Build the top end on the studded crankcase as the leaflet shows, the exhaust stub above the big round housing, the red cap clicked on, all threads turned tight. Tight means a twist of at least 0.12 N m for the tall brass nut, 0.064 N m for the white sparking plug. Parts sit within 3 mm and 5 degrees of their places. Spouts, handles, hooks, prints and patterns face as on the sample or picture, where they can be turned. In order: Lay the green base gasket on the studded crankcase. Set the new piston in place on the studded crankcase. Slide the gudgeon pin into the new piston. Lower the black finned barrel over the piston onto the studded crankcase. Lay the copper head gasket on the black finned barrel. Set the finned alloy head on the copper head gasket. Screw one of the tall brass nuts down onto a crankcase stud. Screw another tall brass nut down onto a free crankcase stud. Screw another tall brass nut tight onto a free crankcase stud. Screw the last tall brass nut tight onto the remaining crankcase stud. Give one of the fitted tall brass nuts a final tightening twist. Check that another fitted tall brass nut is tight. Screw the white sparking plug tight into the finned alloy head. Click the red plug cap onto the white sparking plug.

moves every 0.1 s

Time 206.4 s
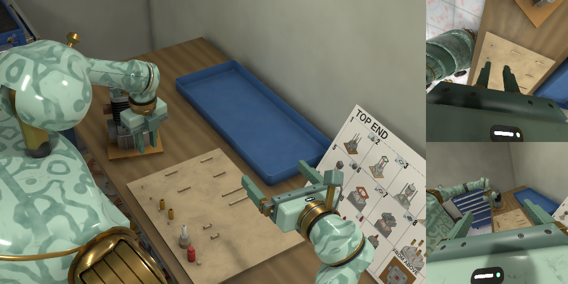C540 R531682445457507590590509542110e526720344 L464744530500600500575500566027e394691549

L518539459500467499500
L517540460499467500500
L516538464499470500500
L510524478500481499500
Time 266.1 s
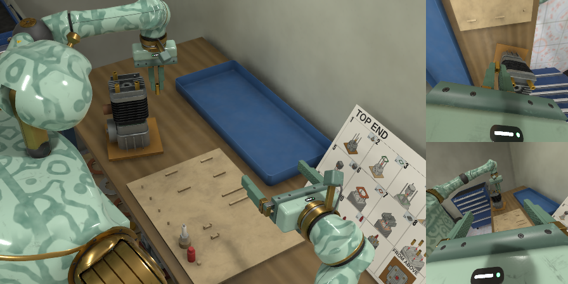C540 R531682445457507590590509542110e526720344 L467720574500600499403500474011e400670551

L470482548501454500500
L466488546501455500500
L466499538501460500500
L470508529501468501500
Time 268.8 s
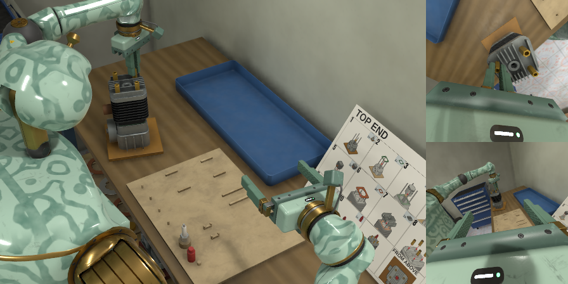C540 R531682445457507590590509542110e526720344 L451724595500600500445500416011e394670551

L500500500499525499500
L500500500499549499500
L501500500499558499500
L501500499499559499500
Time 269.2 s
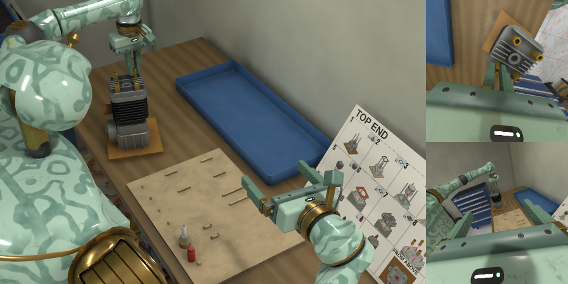C540 R531682445457507590590509542110e526720344 L451724595500600500409500459011e394672551

L501500499499559499500
L501500499499559499500
L501500499499560499500
L501500499499560500500
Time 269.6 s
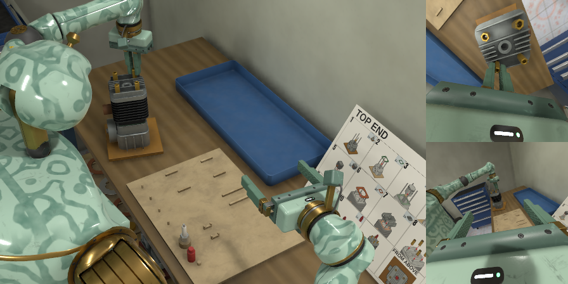C540 R531682445457507590590509542110e526720344 L451724595501600500410500544011e394675551

L501500499499559500500
L501500499499559500500e501504499
L500500498499559500500
L500500498500558500500
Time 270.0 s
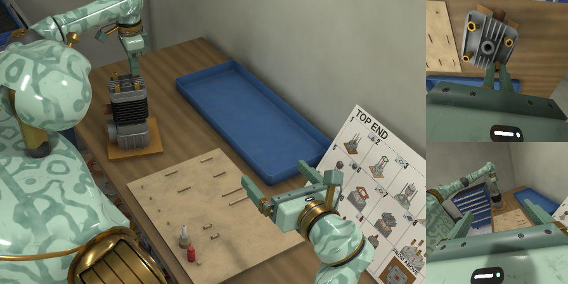C540 R531682445457507590590509542110e526720344 L451724595501600500476500597011e394677551

L500500498500558500500
L500500498500559500500
L500500498500559500500
L500501498500559500500
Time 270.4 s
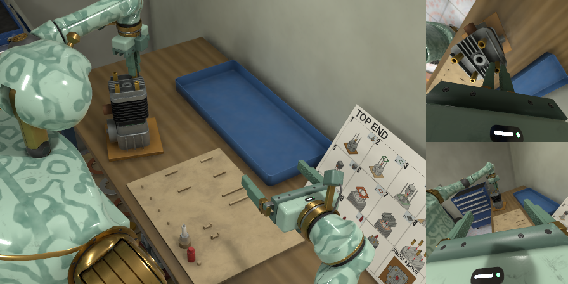C540 R531682445457507590590509542110e526720344 L451724595501600500558499581011e394680551

L500501498500560500500
L500501498500560500500
L500501498500559500500
L500501499500559499500
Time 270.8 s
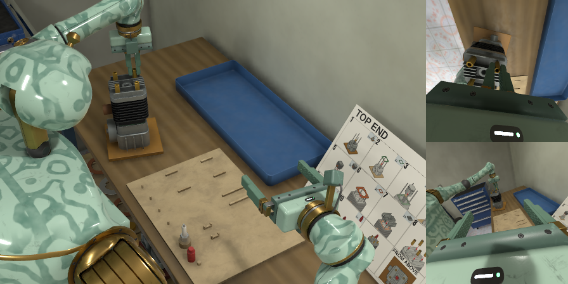C540 R531682445457507590590509542110e526720344 L451724595501600500600499508011e396683551

L500501499500559499500e501504500
L500501499500560499500
L500501499500560499500
L500501499500556499500
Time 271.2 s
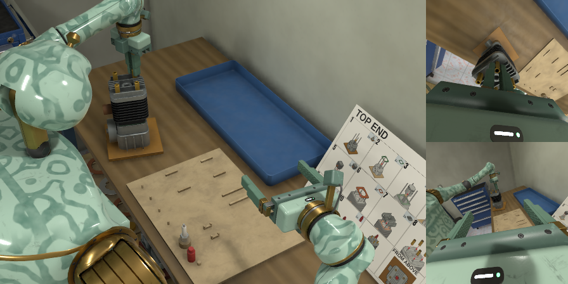C540 R531682445457507590590509542110e526720344 L451724595500600500570500429011e396686550

L500501499500535499500
L500501499500513499500
hold
hold
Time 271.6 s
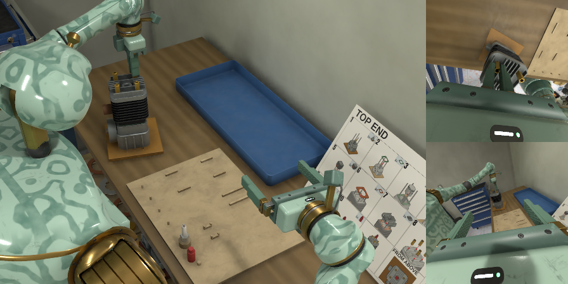C540 R531682445457507590590509542110e526720344 L451724595500600500544500410011e397687550

L500499500500500500500
hold
hold
hold
L499500500500500500511
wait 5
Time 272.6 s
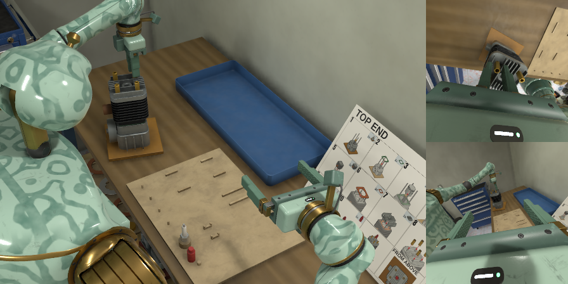C540 R531682445457507590590509542110e526720344 L451724595500600500544500410022e397687550

L500499499500498500500
L500499499500479499500
L500500499500457499500
L500500499500445499500
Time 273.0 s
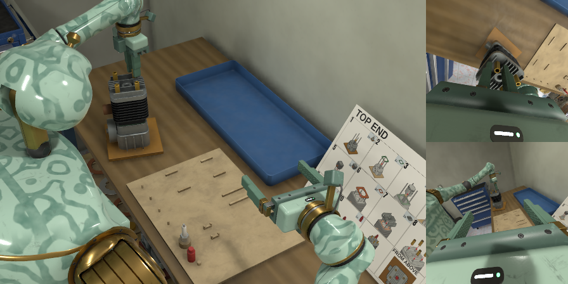C540 R531682445457507590590509542110e526720344 L451724595501600500569499428022e396686550

L500500499500441500500
L500499500500440500500
L500500500500441500500
L500499500500441500500
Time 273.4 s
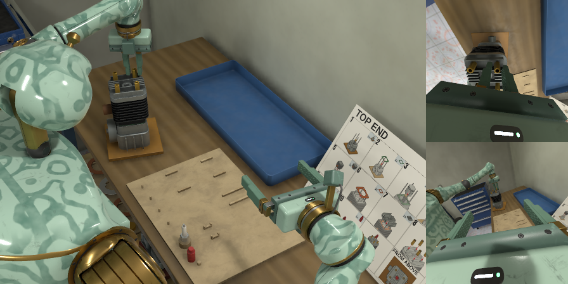C540 R531682445457507590590509542110e526720344 L451724595501600500600499506022e395683551

L500499499499441500500
L500499499499441500500
L500500500500441500500
L499500500500441501500
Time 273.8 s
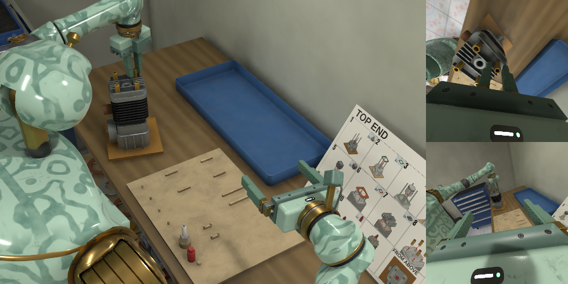C540 R531682445457507590590509542110e526720344 L451724595501600500559499580022e394680551

L500499500499441500500
L500499500499441500500
L500499500500441500500
L499500499500441500500
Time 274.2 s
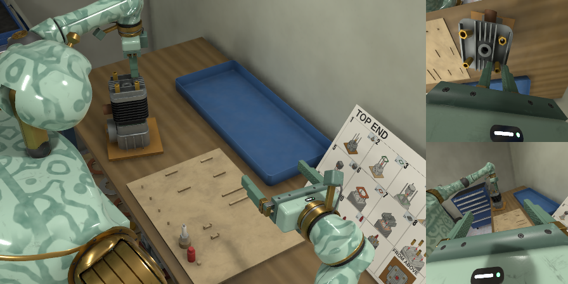C540 R531682445457507590590509542110e526720344 L451724595501600500476500597022e394678551

L499499499500441500500
L499499500499441500500
L500499500499441500500
L500500500500441500500e501490501
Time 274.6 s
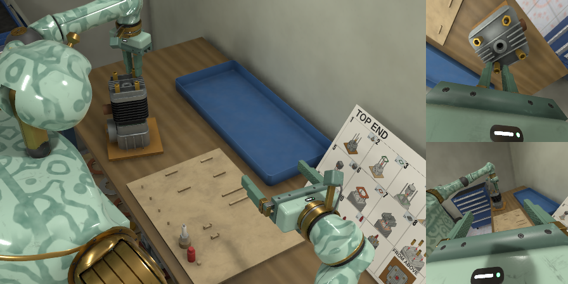C540 R531682445457507590590509542110e526720344 L451724595501600499411501545022e394676551

L500500500500440500500
L500499500500441500500
L500499499499441500500
L500499499500441500500
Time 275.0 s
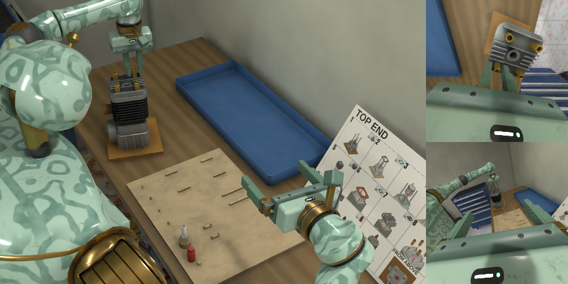C540 R531682445457507590590509542110e526720344 L451725595501600499408500460022e394672551

L499499500500442500478
L499499500500460500500
hold
L499500500500497500500
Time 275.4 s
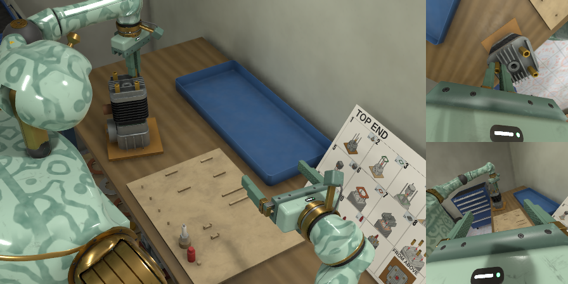C540 R531682445457507590590509542110e526720344 L451725595501600499445500417012e393671551

L499500500500502500500
L499500500500520500500
L500500500500543500500
L500500500500555500500
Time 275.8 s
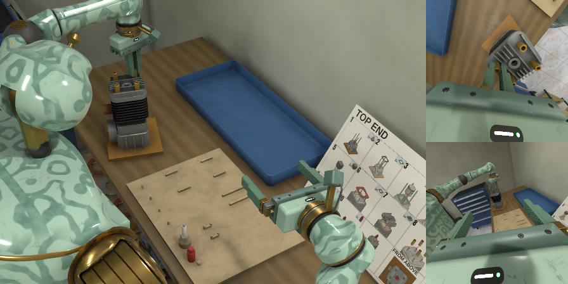C540 R531682445457507590590509542110e526720344 L451724595501600499422500437012e394672551

L500500500500559500500
L500500500500559500500
L500500500500559499500
L500500499500559499500e499503500
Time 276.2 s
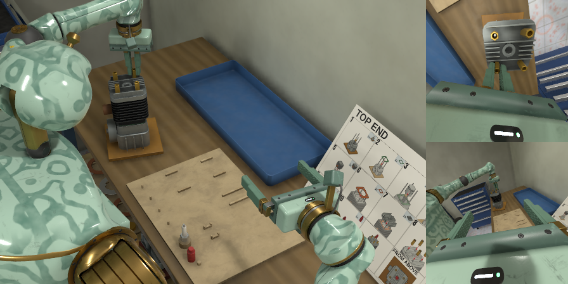C540 R531682445457507590590509542110e526720344 L451724595501600499402501519012e394675551

L500500499500559499500
L500500499500559499500
L500500499500559499500
L500500499500559499500
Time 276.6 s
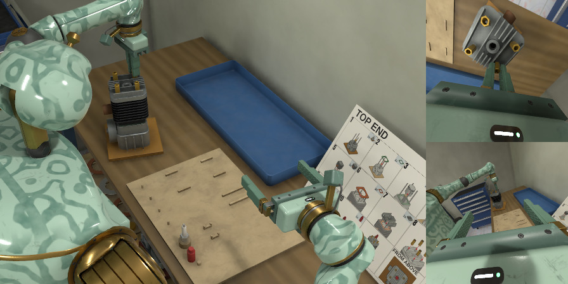C540 R531682445457507590590509542110e526720344 L451724595500600500451500587012e394677551

L500500499500559499500
L500500499500560499500
L500500499500559499500
L500500499500559499500
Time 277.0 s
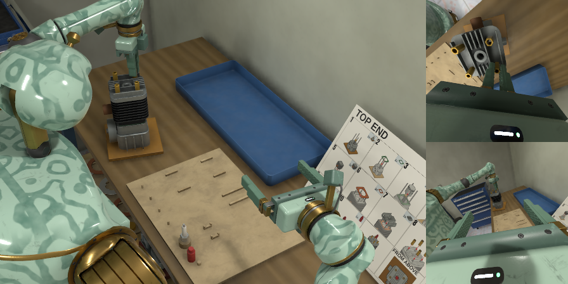C540 R531682445457507590590509542110e526720344 L451724595500600500535500594012e394680551

L500500498500559499500
L500500498500559499500
L500500498500559499500
L500500498500559499500e500504500
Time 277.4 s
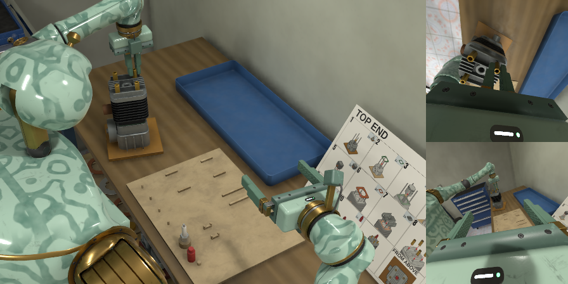C540 R531682445457507590590509542110e526720344 L451724595501600501594499533012e395683551

L500500498499559499500
L500500498499560499500
L499500498500560499500
L499500498500559499500
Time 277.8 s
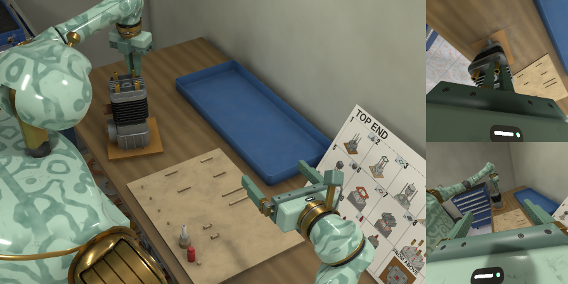C540 R531682445457507590590509542110e526720344 L451724595501600501586500449012e396685550

L499500498499558500500
L499500498499539500500
L499500499499516500500
L499500499499503500500
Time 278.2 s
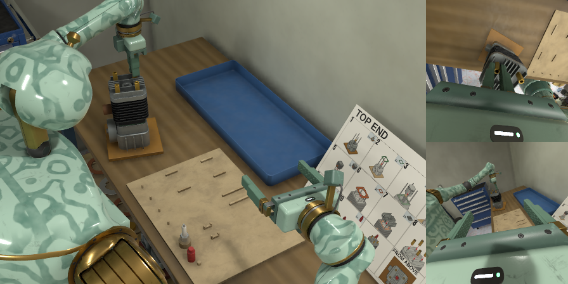C540 R531682445457507590590509542110e526720344 L451724595501600500545500410012e397687550

hold
L499500499499500500510
hold
hold
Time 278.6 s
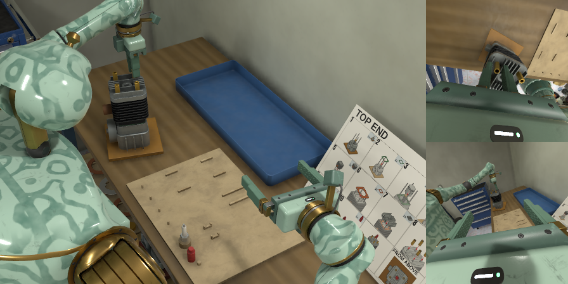C540 R531682445457507590590509542110e526720344 L451724595501600500544500410022e397687550

hold
L500500499500498500500
L500500499500480500500
L499499500500457500500
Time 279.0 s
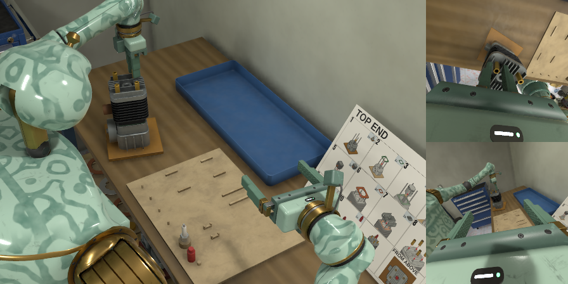C540 R531682445457507590590509542110e526720344 L451725595501600500554499416022e396687550

L499499500500444500500
L500499499500441501500
L500499499499442501500
L500499500500441500500
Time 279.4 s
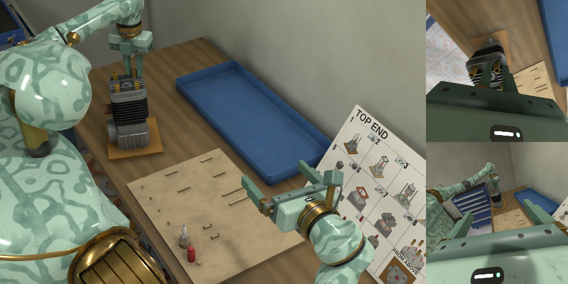C540 R531682445457507590590509542110e526720344 L451725595501600499599499484022e396684550

L499499500500440500500
L499499499500441500500
L500499499500442500500
L500500500500441501500
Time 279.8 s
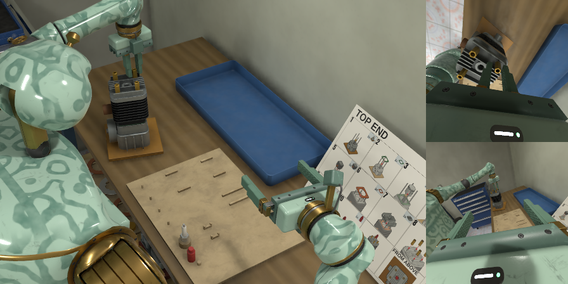C540 R531682445457507590590509542110e526720344 L451725595501600500575499566022e394681551

L500499500500441501500
L500499500500441500500
L499499500500441500500
L499500500500441500500
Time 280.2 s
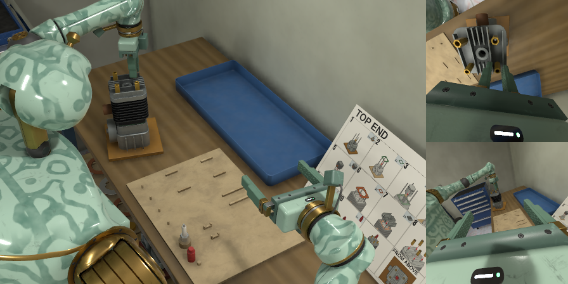C540 R531682445457507590590509542110e526720344 L451724595500600500498500600022e394679551

L500500500500441500500
L500499500500441500500e499490500
L499499499499441500500
L499499499500441500500
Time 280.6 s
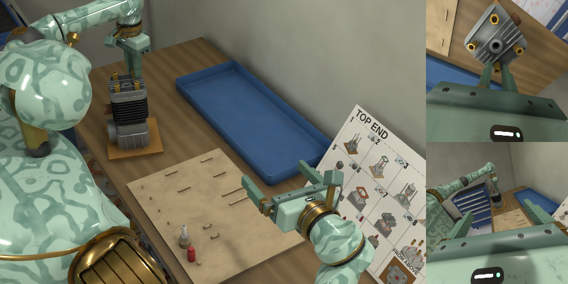C540 R531682445457507590590509542110e526720344 L451725595500600500430500571022e394675551

L500500500500441500500
L500499500500441500500
L500499500500441500500
L500499500500441500500
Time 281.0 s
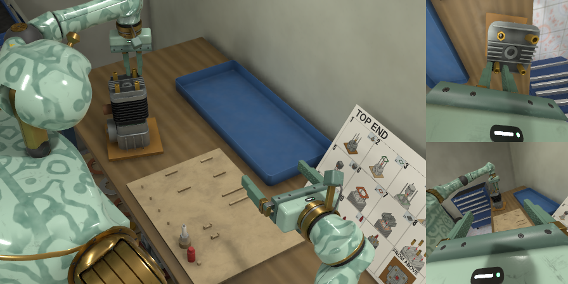C540 R531682445457507590590509542110e526720344 L451725595500600499402500481022e394673551

L500500499500441500500
L499500499500443500478
L499499500500461500500
L500499500500483500500
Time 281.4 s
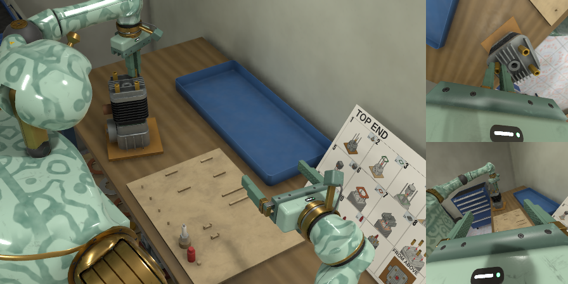C540 R531682445457507590590509542110e526720344 L451725595501600499442500418012e394671551

hold
L499499500500502500500
L499499500500520500500
L499499500500543500500
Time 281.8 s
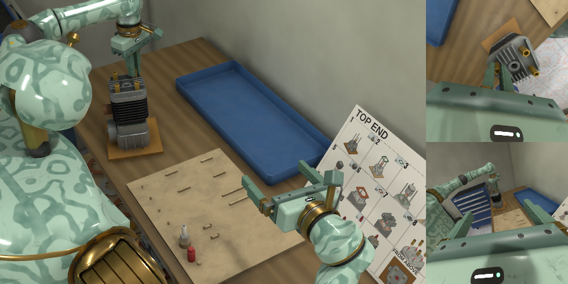C540 R531682445457507590590509542110e526720344 L451725595501600499436500423012e394671551

L499499500500556500500e500503500
L499499500500559500500
L500499500500559500500
L500499500500559499500
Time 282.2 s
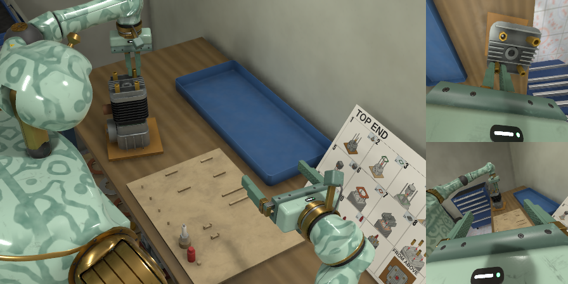C540 R531682445457507590590509542110e526720345 L451725595500600499400500497012e394673551

L500499500500559499500
L500499499500559499500
L500499499500558499500
L500499499500559499500
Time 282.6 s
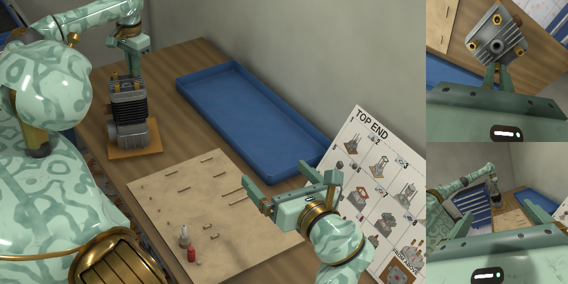C540 R531682445457507590590509542110e526720344 L451725595500600500426500567012e394676551

L500499499500559499500
L500499499499559499500
L500499499499559499500e501503500
L500499499499559499500
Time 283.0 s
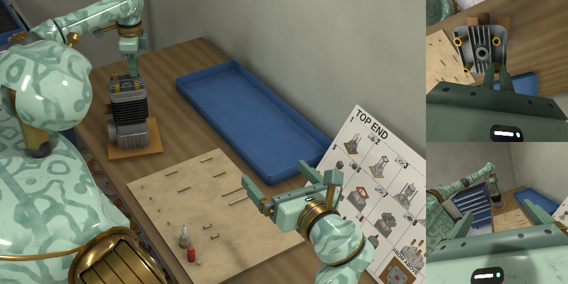C540 R531682445457507590590509542110e526720345 L451725595500600500514500599012e394679551

L500499498499559499500
L500499498499559499500
L500500498499559499500
L500500498499559500500
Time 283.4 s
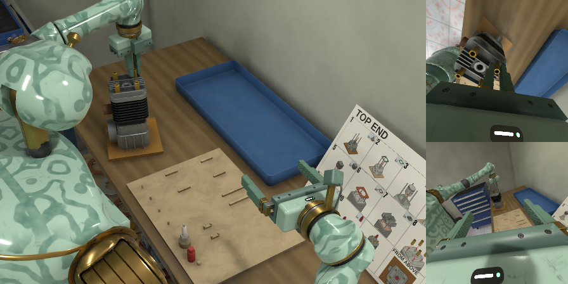C540 R531682445457507590590509542110e526720345 L451725595501600501585499553012e395682551

L500500498499560500500
L499500498499560500500
L499500498499559500500
L499500498499559500500
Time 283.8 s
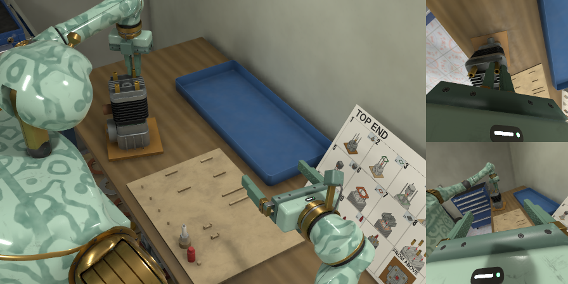C540 R531682445457507590590509542110e526720344 L451725595501600501598499479012e395685550

L499500498499559500500
L499500498499557500500
L499500498499539500500
L499500498499517500500
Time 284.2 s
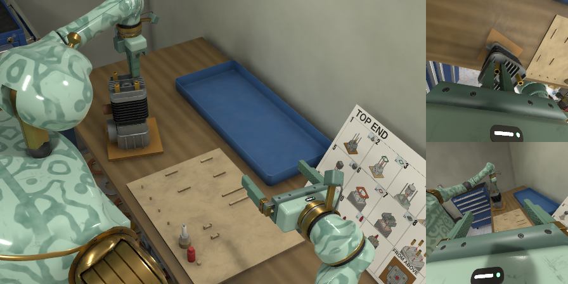C540 R531682445457507590590509542110e526720344 L451725595501600500551500414012e397688550

hold
hold
L499499499500500500500
hold
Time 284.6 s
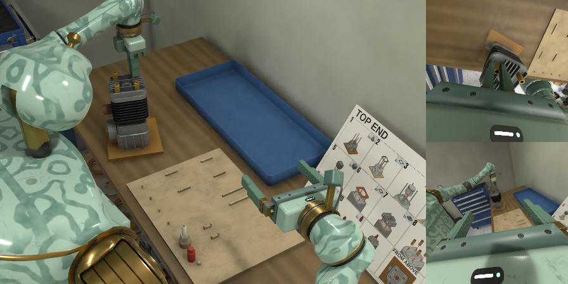C540 R531682445457507590590509542110e526720345 L451725595501600500544500410012e397688550

hold
hold
L499499499500500500500
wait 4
L499499499500499500510
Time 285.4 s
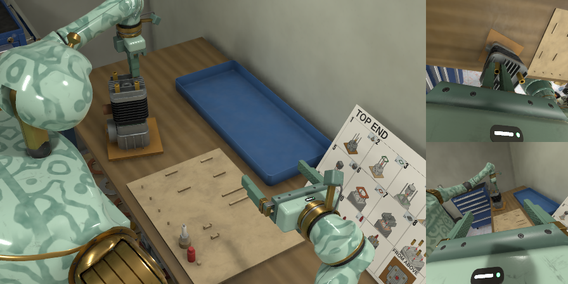C540 R531682445457507590590509542110e526720345 L451725595501600500543500410012e397688550

hold
hold
hold
L500500500499489500500
